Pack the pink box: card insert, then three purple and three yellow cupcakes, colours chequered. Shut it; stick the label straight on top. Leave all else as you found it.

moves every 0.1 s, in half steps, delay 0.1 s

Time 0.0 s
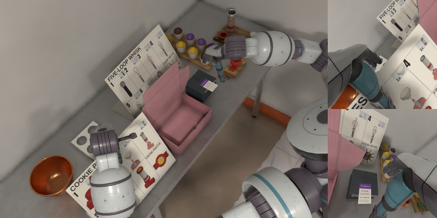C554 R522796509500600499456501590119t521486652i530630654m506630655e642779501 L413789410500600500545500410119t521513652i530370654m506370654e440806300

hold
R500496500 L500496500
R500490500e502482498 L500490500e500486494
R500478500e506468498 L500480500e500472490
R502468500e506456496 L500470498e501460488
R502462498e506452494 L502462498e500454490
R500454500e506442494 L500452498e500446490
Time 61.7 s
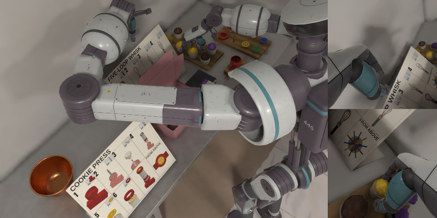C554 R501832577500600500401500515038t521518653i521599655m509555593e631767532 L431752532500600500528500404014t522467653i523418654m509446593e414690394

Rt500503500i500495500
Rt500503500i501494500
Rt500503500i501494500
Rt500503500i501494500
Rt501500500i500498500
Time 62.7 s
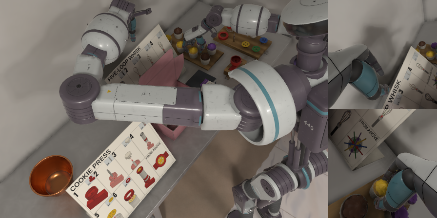C554 R501830577500600500401500515030t522523653i522591655m509555590e631767533 L431753532500600500528500404014t522467653i523418654m509446593e414690394

R514416495500498500500e525464519
R523402485t500503499i501496499e537460522
R529394475498496500500i500497500e543458520
R526410447498494500500
R518432419498494500500
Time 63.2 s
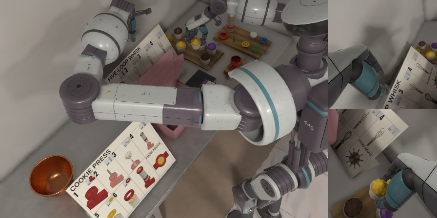C554 R505808573500600501401500514028t522524653i522589655m509555588e638759537 L432753532500600500528500404014t522467653i523418654m509446593e414690394

R509460392498494500500
R502478380498492500500
R500484380498492498500
R498486380498492498500
R500488378498494500500e502510494
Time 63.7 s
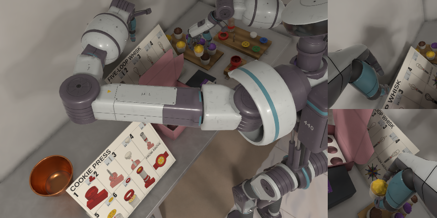C554 R507799546500600501400500508027t522524653i522589655m509555588e645759536 L431752532500600500528500404014t522467653i523418654m509446593e414690394

R500486378498494500500
R500484380498492500500
R498484380498492500500
R496492380498492498500
R490500379500492498500
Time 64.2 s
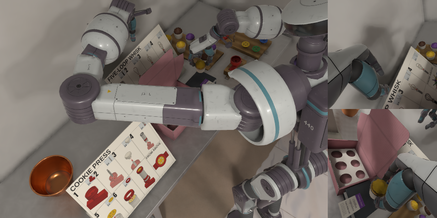C554 R507796516499600500400499502027t522524653i522589655m509555588e644763534 L432752532500600500528500404014t522467653i523418654m509446593e414690394

R479518389500490500500
R466542402498490500500
R455564424498490500500
R450576450498490500500
R455572476500490500500
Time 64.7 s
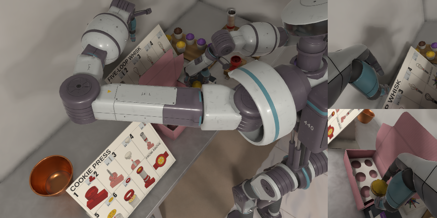C554 R499805492500600500400500494027t522524653i522589655m509555588e633773529 L431752532500600500528500404014t522467653i523418654m509446593e414690394

R464556490e475516487
R478534497
hold
R500504500
hold
